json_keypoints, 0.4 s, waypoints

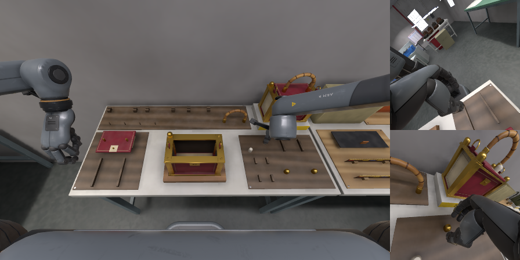R 499 -324 811, 0 0 -100, 77 -64 0, 37, tips 16 20 123, 26 74 125, 6 74 124, -13 40 66. L 352 370 969, 1 0 -100, 100 0 1, 33, tips 16 -22 124, 26 -71 125, 6 -71 124, -13 -40 67. Base. Head 0 55. Camera 123 0 1405, 57 0 -82, 0 -100 0
{"right": {"points": [499.1, -323.6, 930.6, 476.6, -305.3, 810.7, 520.7, -341.8, 810.5], "thumb": [16.3, 20.1, 123.2], "index": [26.0, 74.0, 124.6], "middle": [5.6, 73.7, 124.3], "ring": [-13.1, 39.9, 66.3]}, "left": {"points": [351.3, 370.8, 1089.0, 378.5, 370.5, 969.2, 325.7, 370.3, 968.9], "thumb": [16.4, -21.9, 123.7], "index": [25.7, -71.1, 125.2], "middle": [5.6, -71.3, 124.2], "ring": [-13.1, -40.3, 66.8]}, "base": [0.0, 0.0, 0.000], "head": [-0.001, 0.960]}

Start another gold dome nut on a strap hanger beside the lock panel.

{"right": {"points": [499.7, -323.1, 927.3, 477.6, -305.1, 807.3, 521.4, -341.5, 807.3], "thumb": [16.4, 20.9, 123.2], "index": [26.0, 74.0, 124.5], "middle": [5.6, 73.3, 124.3], "ring": [-13.3, 40.1, 65.7]}, "left": {"points": [351.0, 371.2, 1088.9, 378.4, 371.0, 969.1, 325.2, 370.7, 968.7], "thumb": [16.3, -22.0, 123.7], "index": [25.4, -71.1, 125.2], "middle": [5.6, -71.4, 124.2], "ring": [-13.2, -40.2, 66.0]}, "head": [0.001, 0.960]}
